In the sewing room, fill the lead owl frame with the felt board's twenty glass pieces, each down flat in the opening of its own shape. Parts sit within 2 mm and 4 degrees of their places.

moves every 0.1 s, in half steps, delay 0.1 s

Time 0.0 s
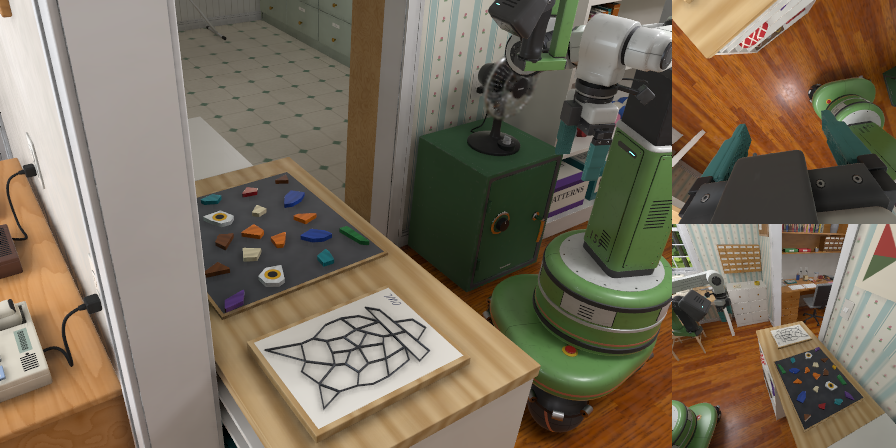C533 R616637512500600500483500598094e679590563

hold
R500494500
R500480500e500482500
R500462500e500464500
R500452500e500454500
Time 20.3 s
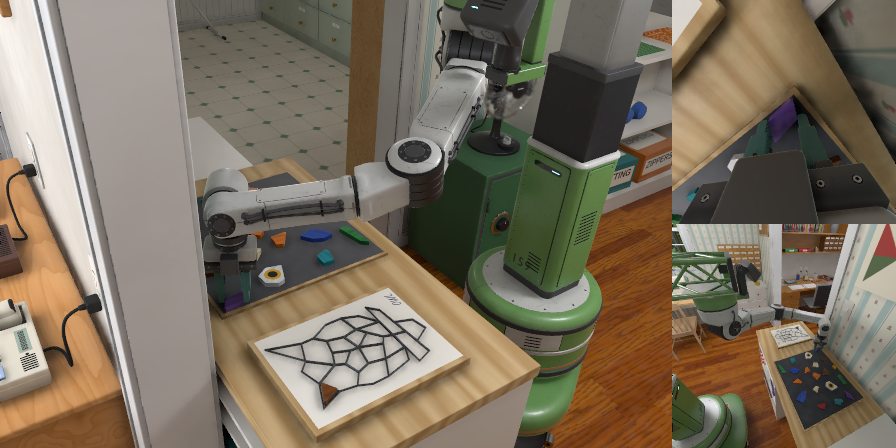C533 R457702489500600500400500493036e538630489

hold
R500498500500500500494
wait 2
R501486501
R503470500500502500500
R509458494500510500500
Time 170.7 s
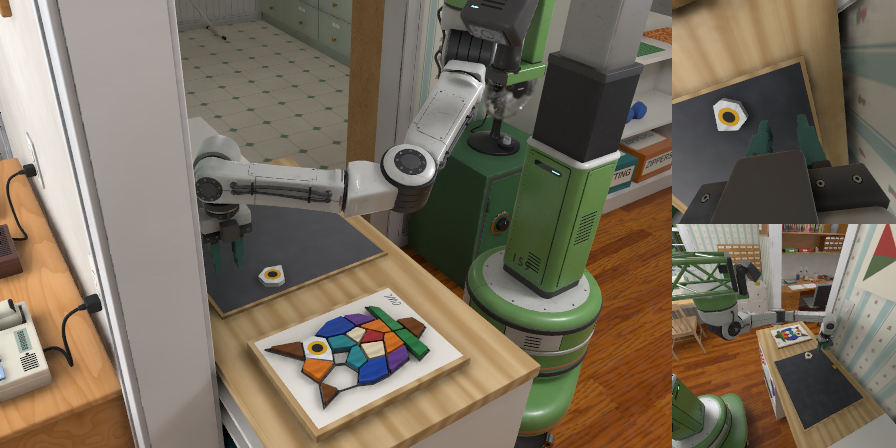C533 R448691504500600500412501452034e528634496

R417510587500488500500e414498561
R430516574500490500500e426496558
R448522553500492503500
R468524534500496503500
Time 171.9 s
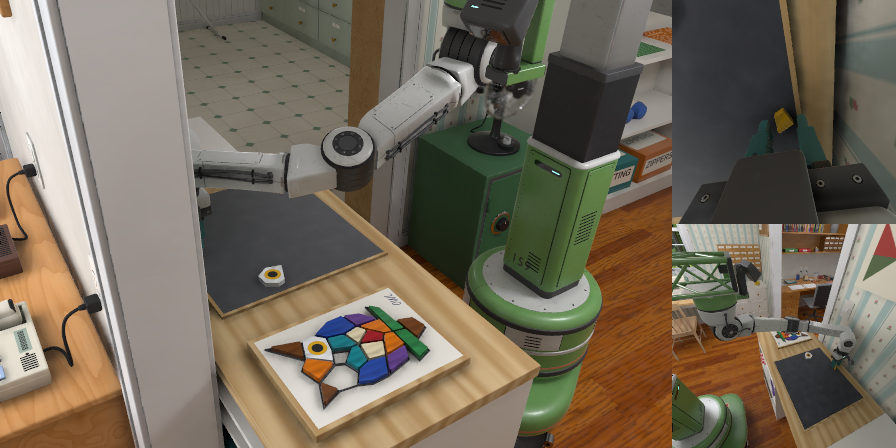C533 R429700524500600500417500444034e510636511

R501510501
hold
hold
R500498500500498500485
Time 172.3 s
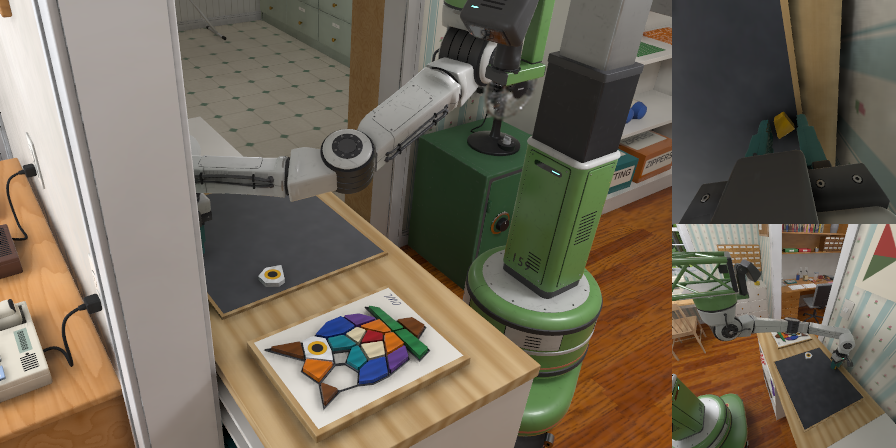C533 R429702524500600500417500444034e510637511

hold
hold
hold
hold
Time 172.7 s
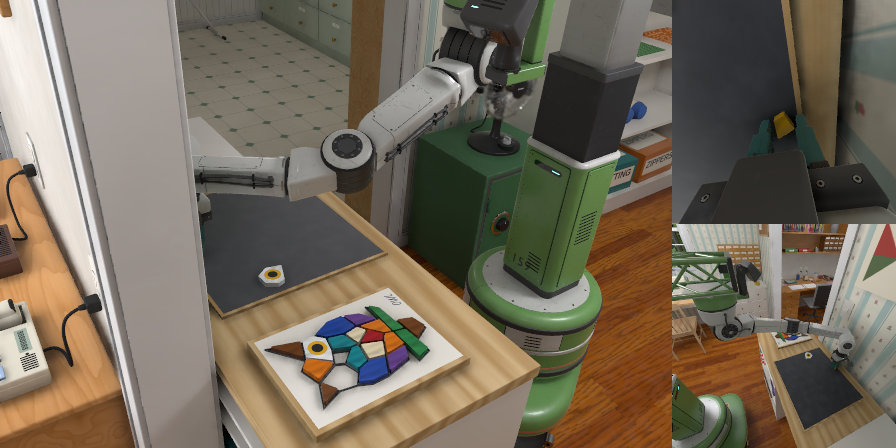C533 R429702524500600500418500443024e510637511

hold
hold
R500498500500500500494
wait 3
R501486499
R503472497
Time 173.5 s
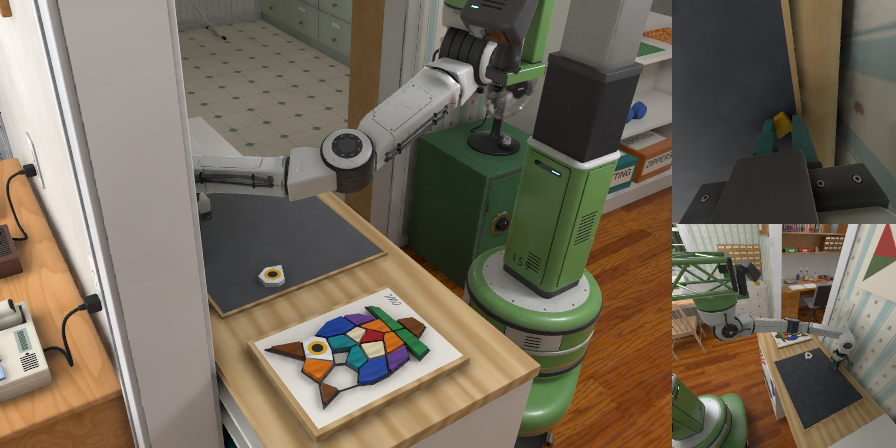C533 R429702524500600500418500443023e510637511

R510458490500504500500
R521454482500508500500
R543460461500514500500e540486455
R562474443500520500500e560490444
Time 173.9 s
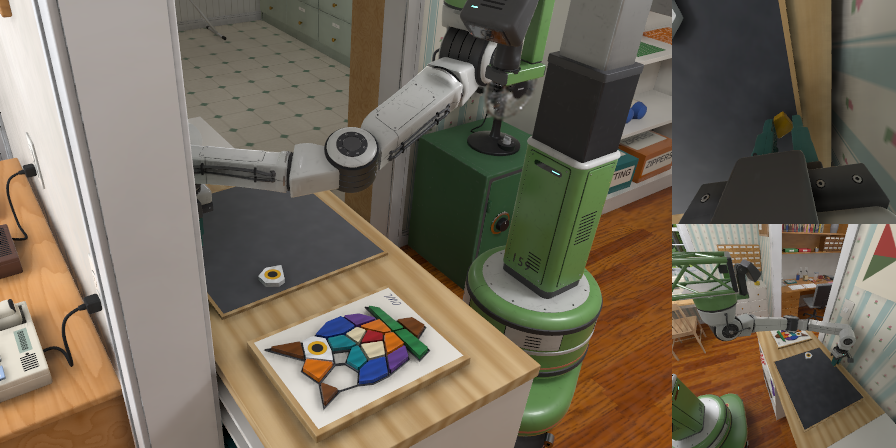C533 R432693521499600500416499446023e515634505

R580488425501524499500e580500439
R590496418500528497500e588506442
R594500414500530497500e597508448
R594500414500530500500e597504453
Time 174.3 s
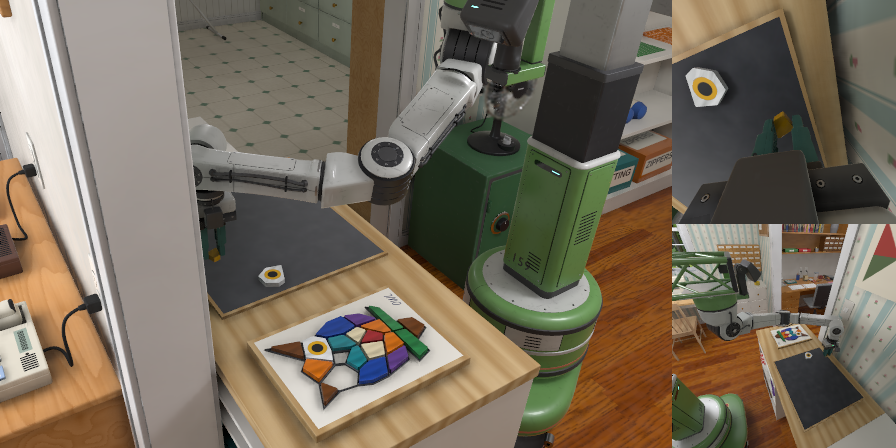C533 R447691507500600500408500460023e529634495

R593500412500530500500e597498459
R593500412500530497500
R594498414500530497500
R594498414500528500500
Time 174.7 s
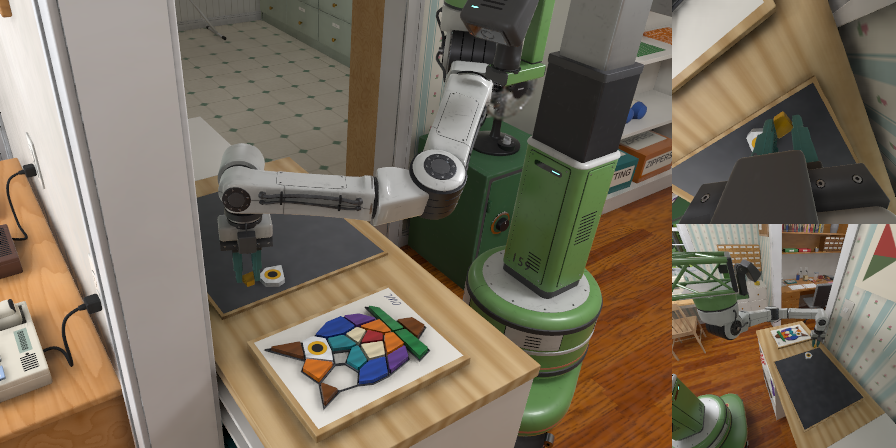C533 R469691486500600500401500485023e554635485

R594500414500528500500e589492483
R593500412500530500500e584484486
R593500412500530500500e577484490
R592502414499530499500e571488495
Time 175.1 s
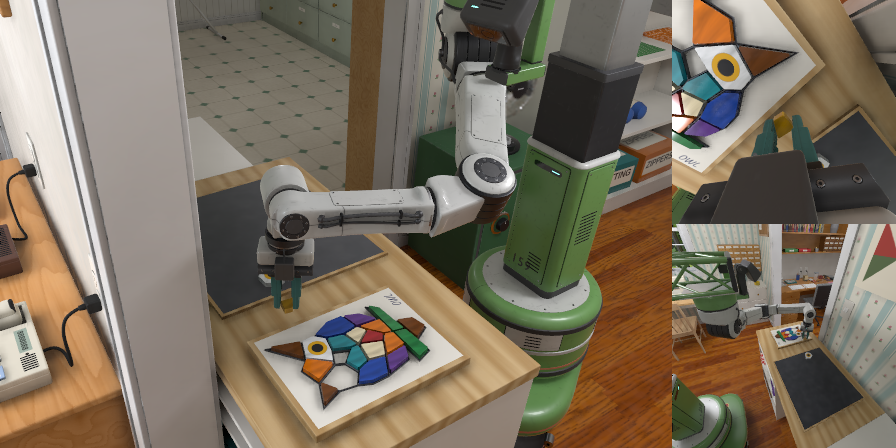C533 R489691467499600500400499507023e573632482

R583506422499526499500e561492499
R572512433500522500500e547498502
R552518453500516500500e531502503
R533520471500510500500
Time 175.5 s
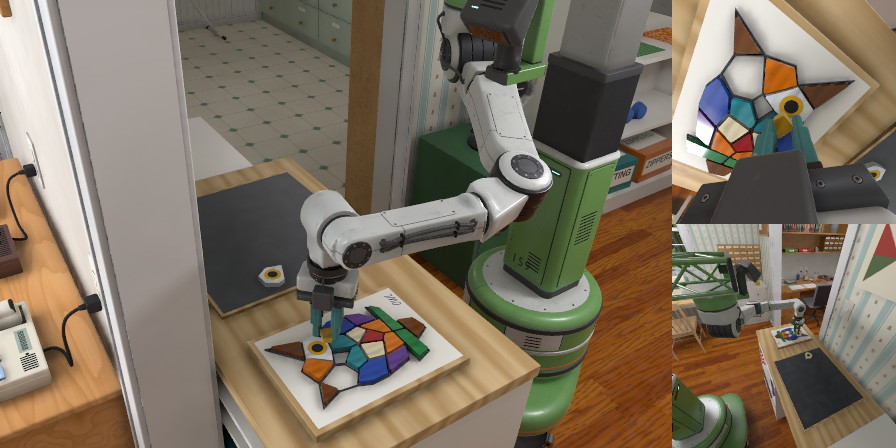C533 R504692453500600500403500523023e582632482

R516514487499506499500
hold
hold
hold
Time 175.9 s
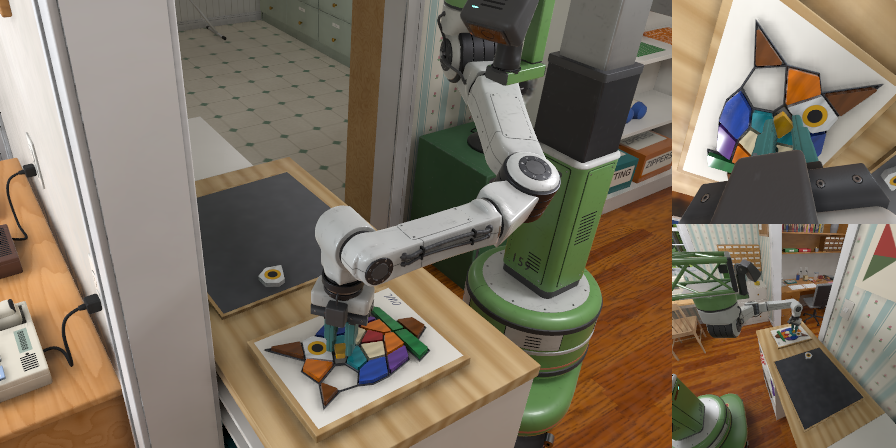C533 R509695449500600500404500528023e584632483

R499506501
R499514501500498500500
R499514501
R500508500500500500510
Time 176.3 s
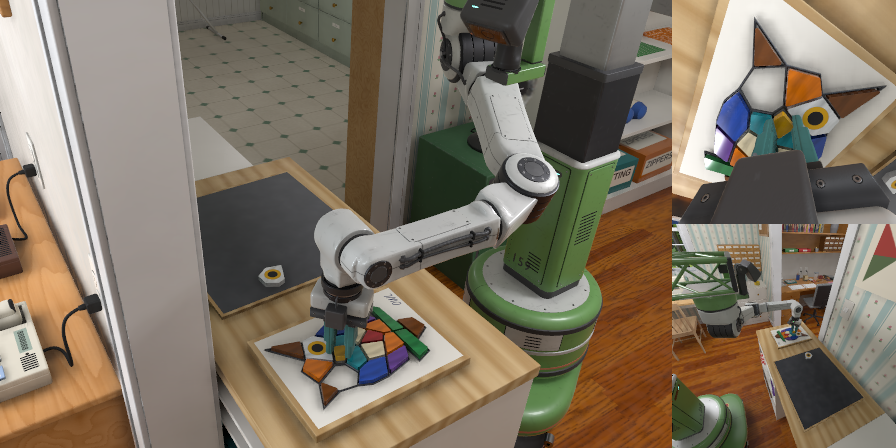C533 R509698449500600500404500527023e584634483

R500504500500500500506
hold
hold
hold
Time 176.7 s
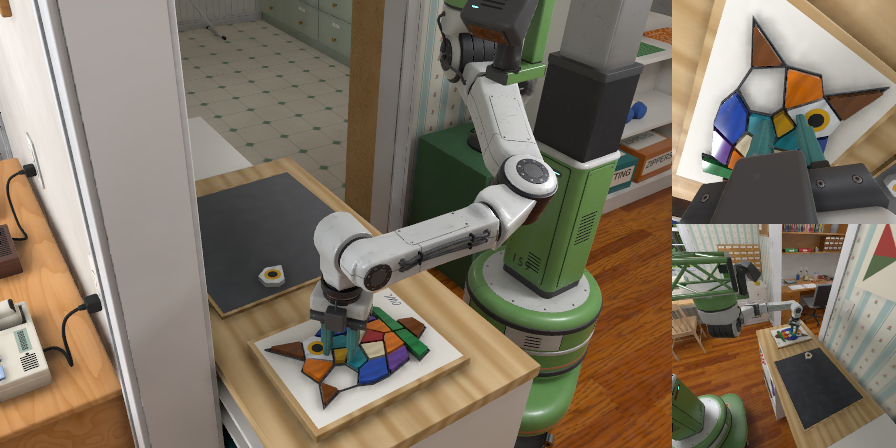C533 R509698449500600500404500527029e584634483

hold
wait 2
R500488500
R499476501500502500538
R494470511500506500500
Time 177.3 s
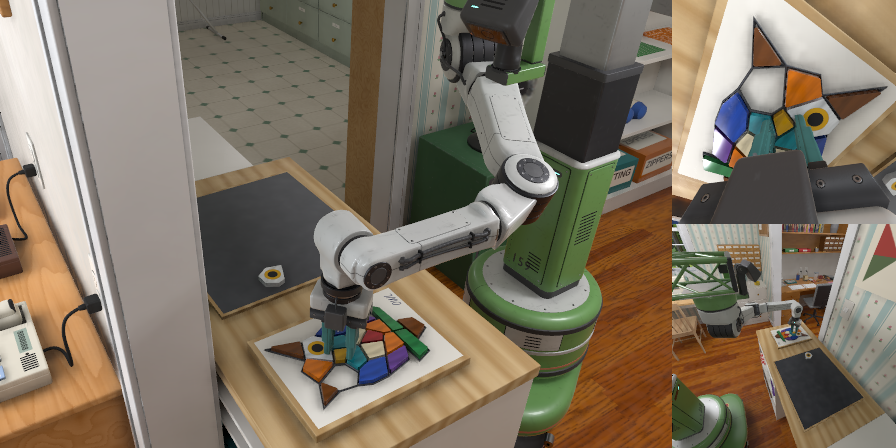C533 R508697449500600500404500527029e584634483

R486472525500512500500
R471478551500522500500
R457486573500534500500e482492496
R445494593500544500500e470494495
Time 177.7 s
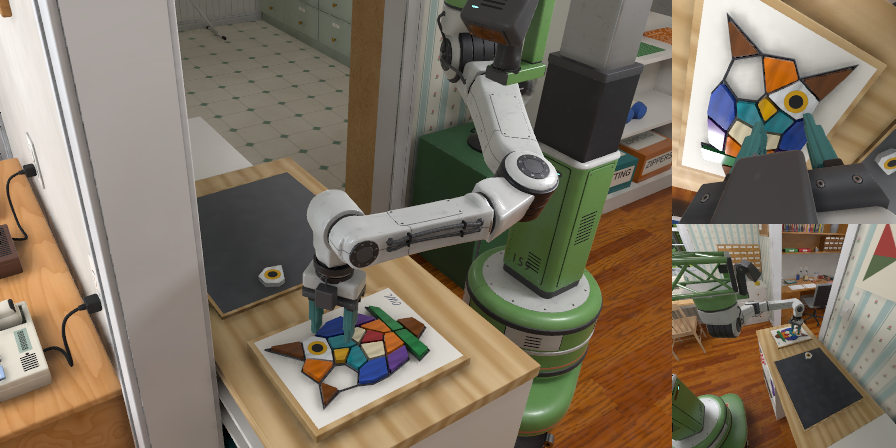C533 R504691457500600499408500539054e583632482

R439496601500550500500e459502498
R438498608503552500500e449504499
R436500609501552499500e442502501
R435500608500550500500e435500502
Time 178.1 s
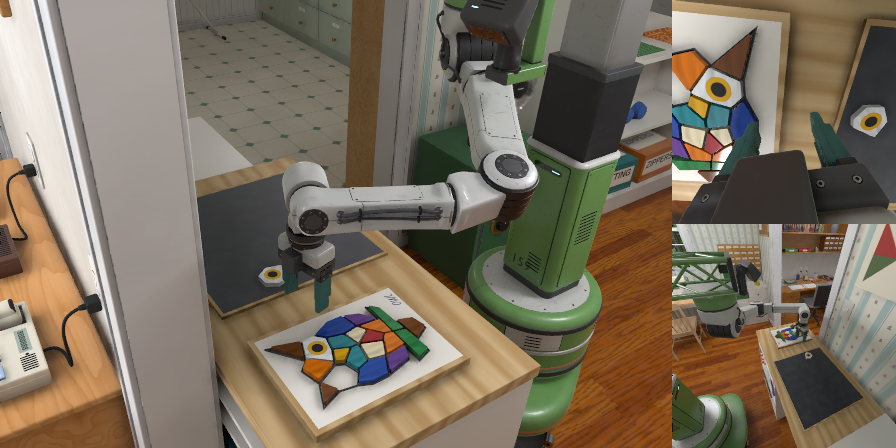C533 R491691479500600500428500570067e575631482

R436502607500550500500e431504506
R444510597501546501500e433506509
R451516584501540501500
R465524559500528500500
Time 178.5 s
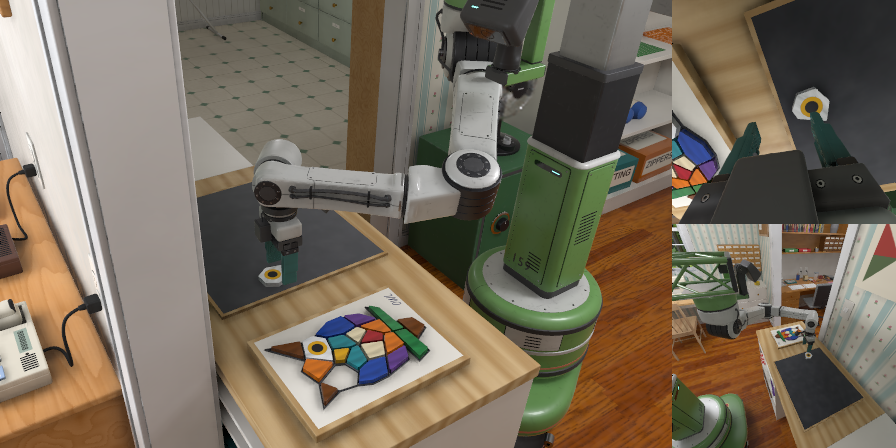C533 R477693502500600500460500592067e558632484

R480526537500518500500
R491518517
hold
hold
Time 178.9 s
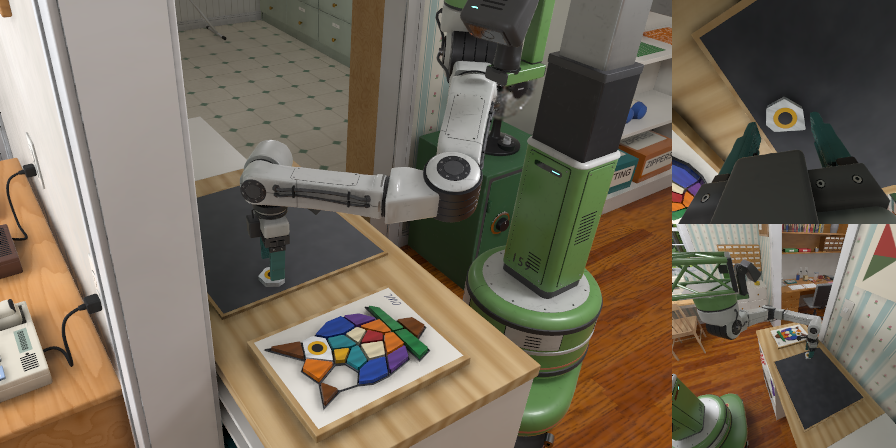C533 R474697507500600500467500594067e554635485

hold
R500512500
R500524500
R500526500
R501518499
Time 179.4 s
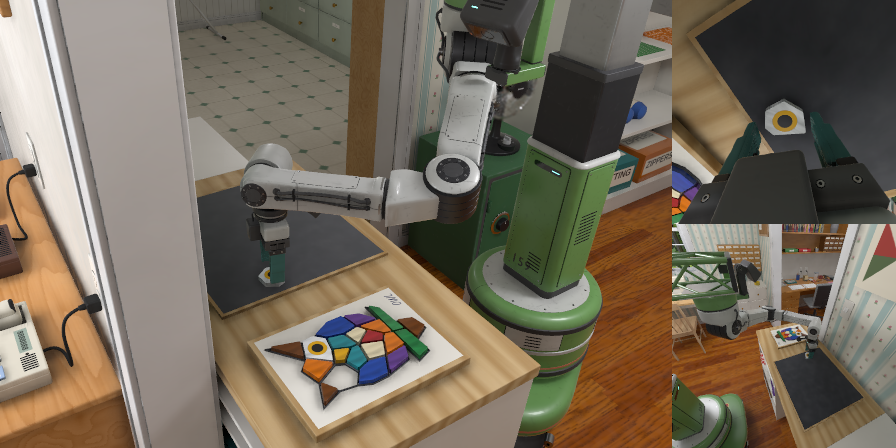C533 R474700507500600500467500594067e554637486

R500510500
hold
hold
R500498500500500500484
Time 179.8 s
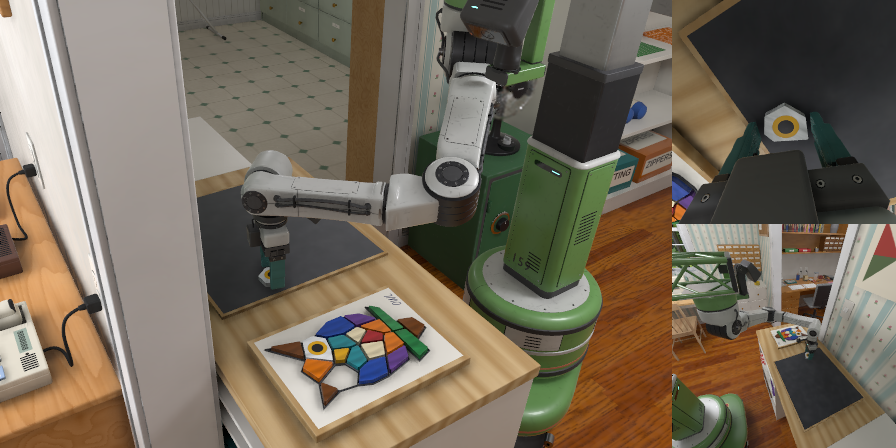C533 R474702507500600500467500594067e554637486

hold
hold
hold
hold
hold
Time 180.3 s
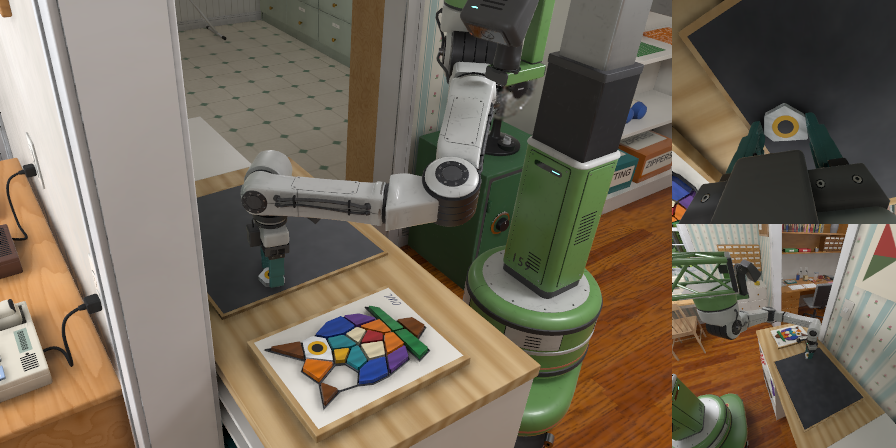C533 R474702507500600500467500594055e554637486

R501500501500500500494
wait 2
R500500500
hold
R500498500
R500486500
R501472499500498500500
R504458490500490500500e504476490
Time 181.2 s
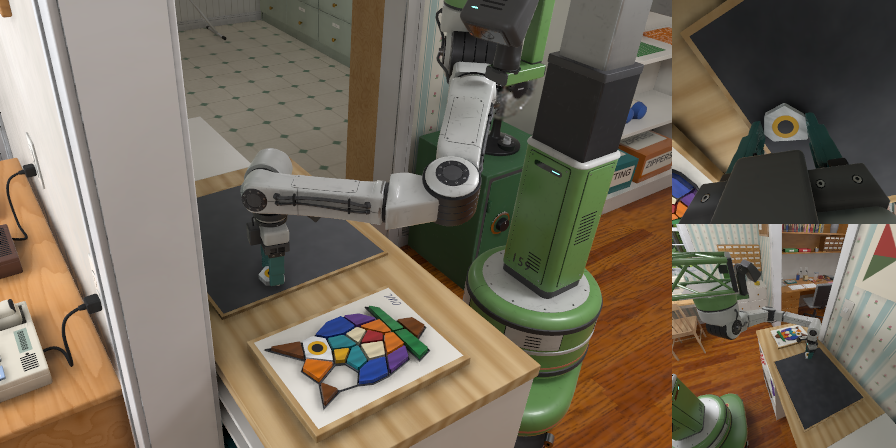C533 R474699507500600500467500594055e554636486

R512454478500480500500e511474489
R522460456500460500500e528484489
R531474440500440500500e541494491
R539486423500422500500e551500492
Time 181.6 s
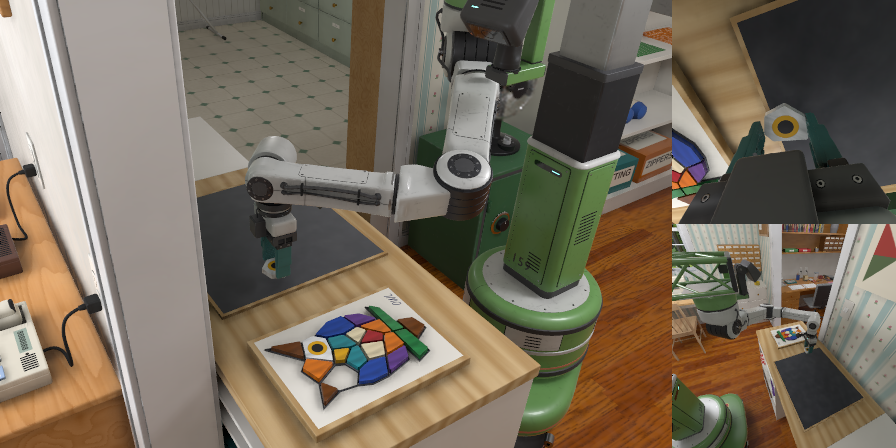C533 R479691498500600500442500581055e560633483

R545494411500412500500
R549500407500408500500
R548500409500408500500
R546498407500410500500e541502499
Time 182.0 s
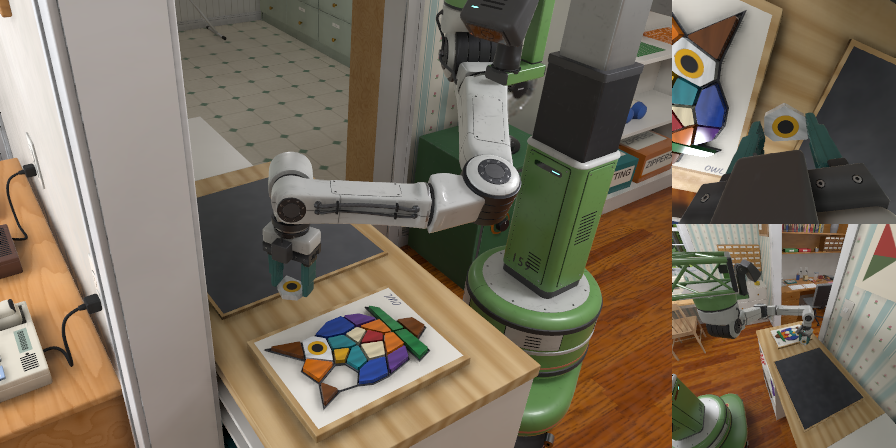C533 R488691479500600500404500528055e571635483

R546500407500410500500e535500499
R546498407500408500500e530502502
R548500409499408499500e525504503
R549500407499408499500e518502502
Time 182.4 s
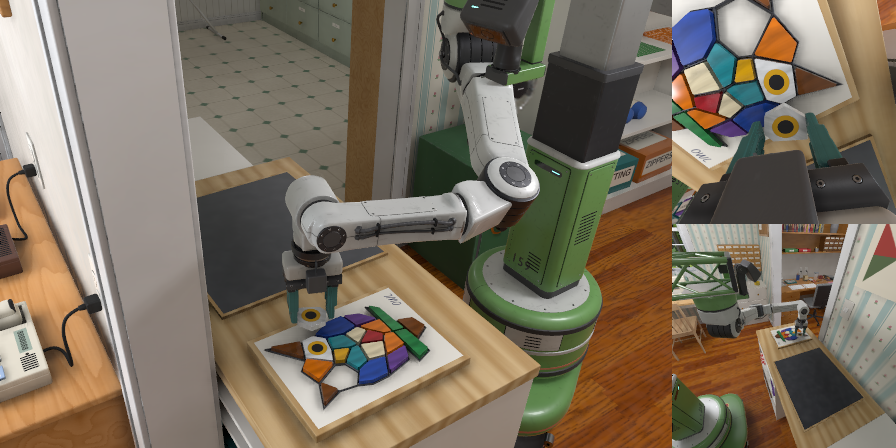C533 R498691459500600501408500461055e577635483

R546502410500410500500e513498499
R542506417499418501500
R536512428497430500500
R526518449499450499500
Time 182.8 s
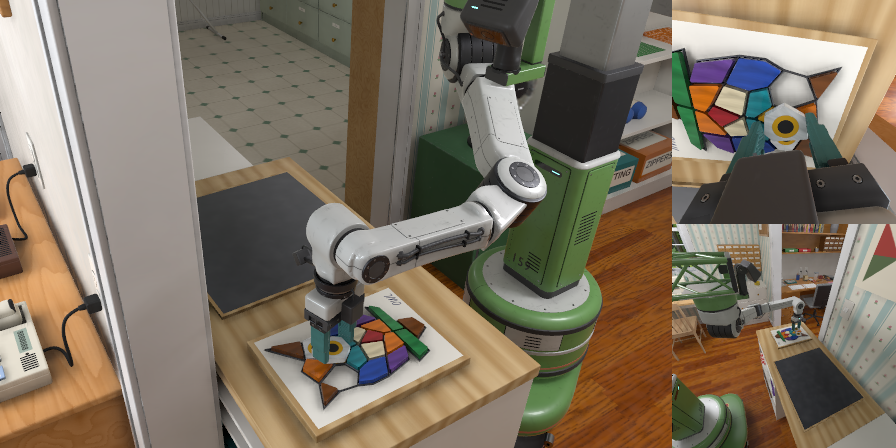C533 R508692442500600500447500415055e579636483

R515520469499470499500
R506512486499486501500
hold
R501500501500500500500
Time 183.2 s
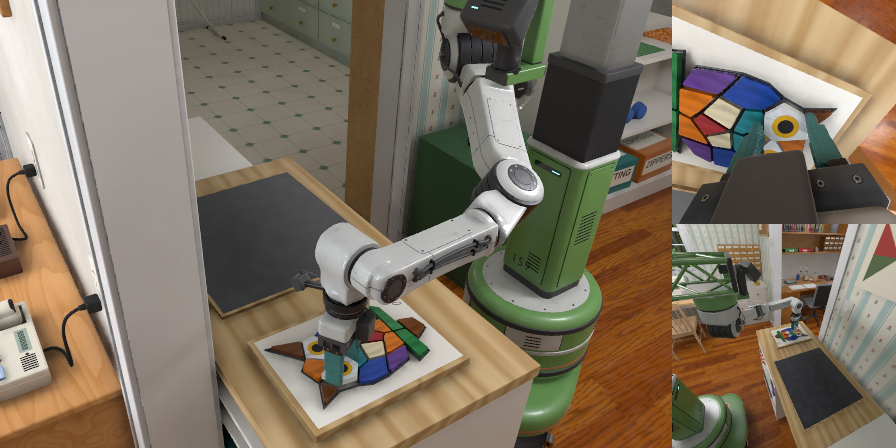C533 R510695437500600500459500409055e578637484

hold
hold
R499506501
R499514501
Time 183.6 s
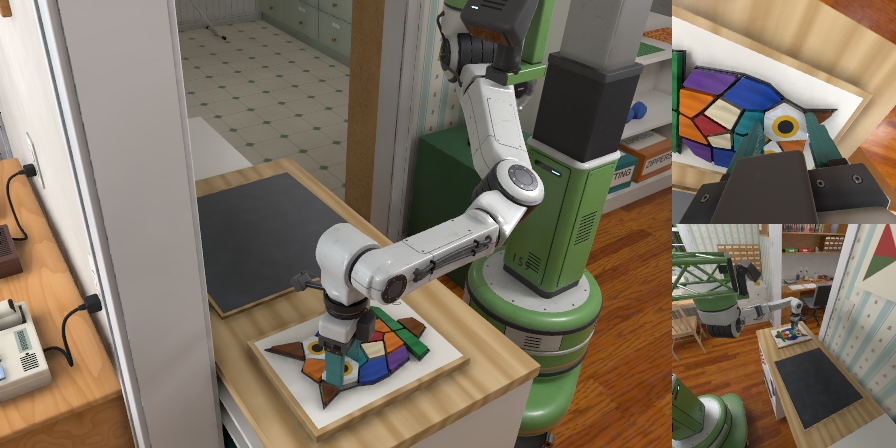C533 R510696437500600500459500409055e578637484

R499514501
R500508500500500500510
R500504500500500500506
R500502500
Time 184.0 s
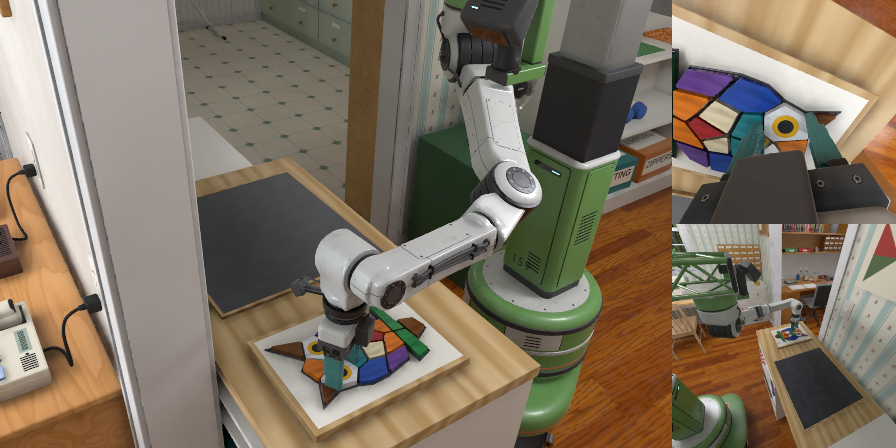C533 R509698438500600500459500409055e578638484

hold
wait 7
R501500501
hold
hold
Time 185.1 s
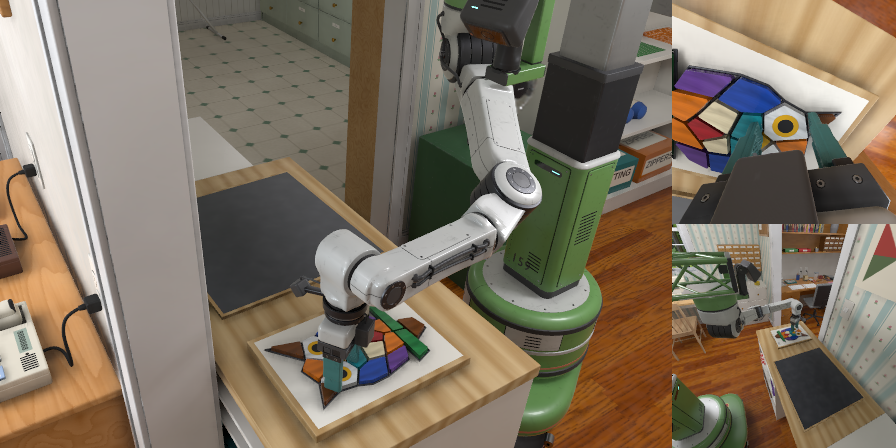C533 R510698438500600500459500409061e578638484

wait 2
R500486500
R501472501500500500533
R506464511500504500500e516484496
R512460524500512500500e527482496
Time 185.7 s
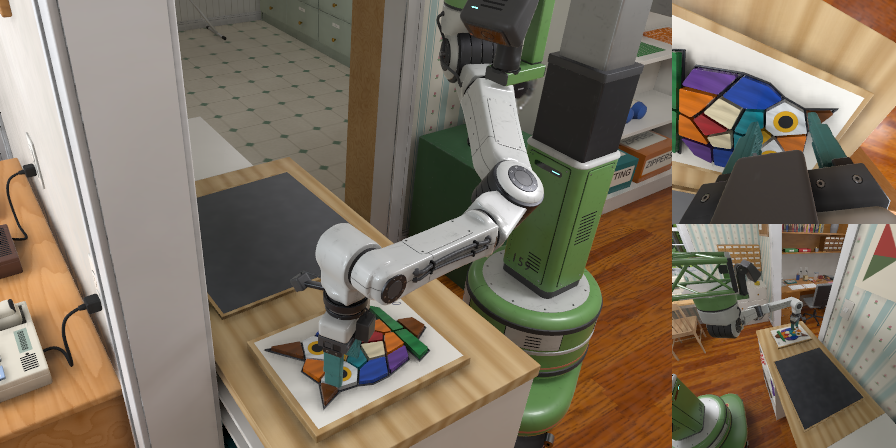C533 R510694439500600500458500409061e579636484

R523438544500526500500e548480498
R533412563500536500500e559474498
R539398571500542500500e564458497
R537400570501542499500e562438495
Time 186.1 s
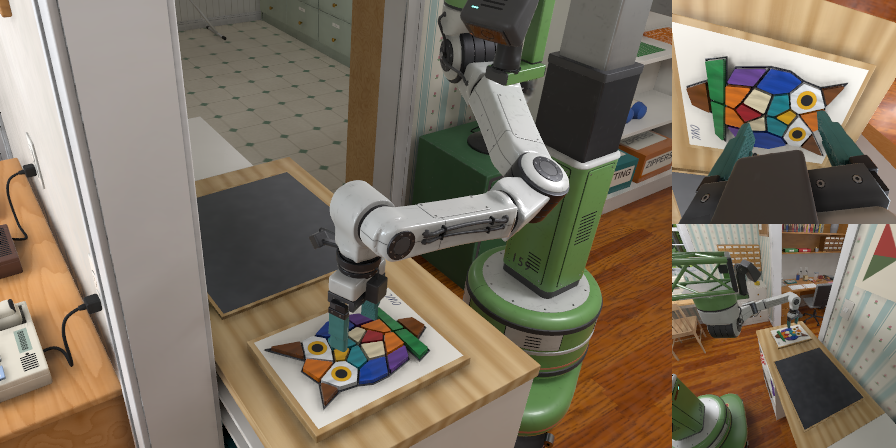C533 R516677450500600499438499422092e591630483

R530426554501532499500e545438495
R519454534503520500500e530446496
R508478517e514466497
Re501490499
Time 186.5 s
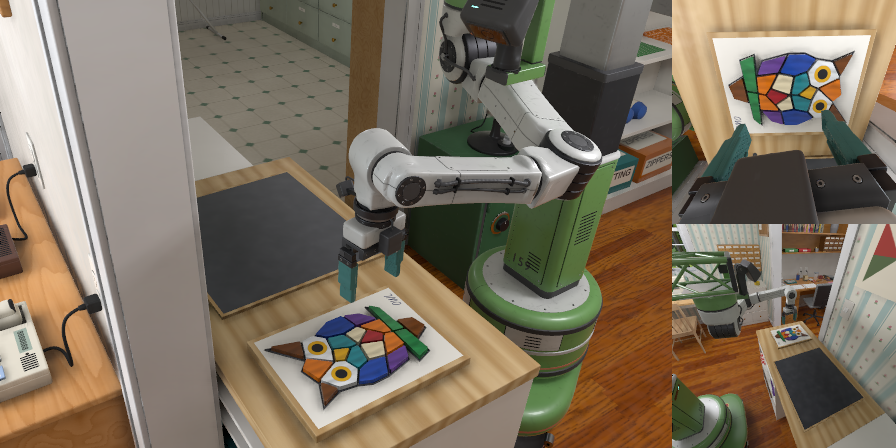C533 R521666458500600500426500433094e599619483

hold
hold
hold
hold
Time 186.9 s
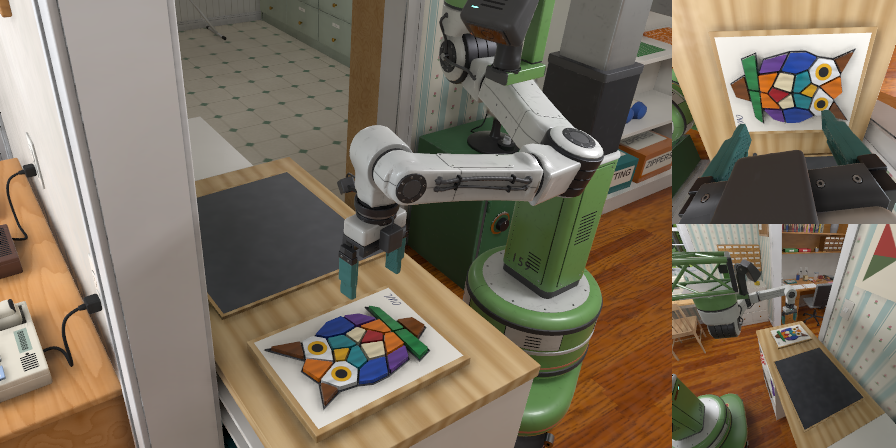C533 R521666458500600500426500433094e599620483

hold
hold
hold
hold
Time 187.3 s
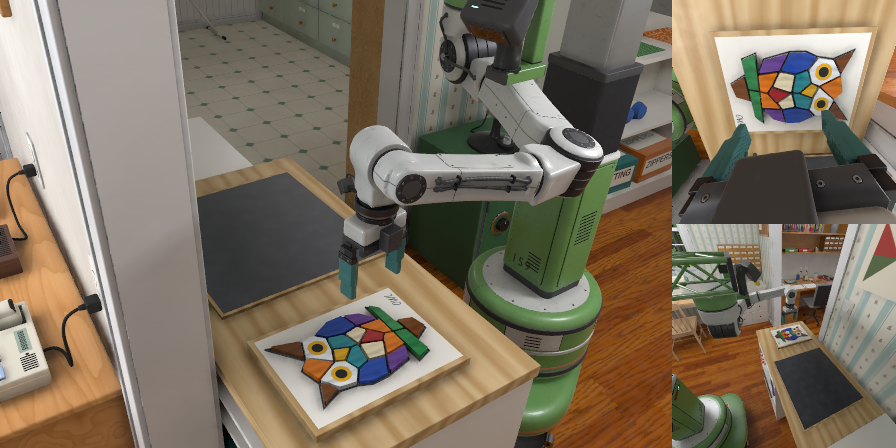C533 R521666458500600500426500433094e599620483

hold
hold
hold
hold
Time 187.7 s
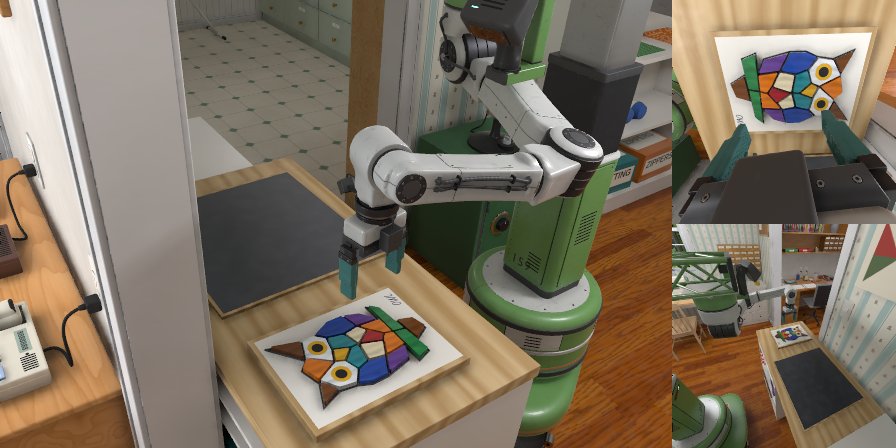C533 R521666458500600500426500433094e599620483

done
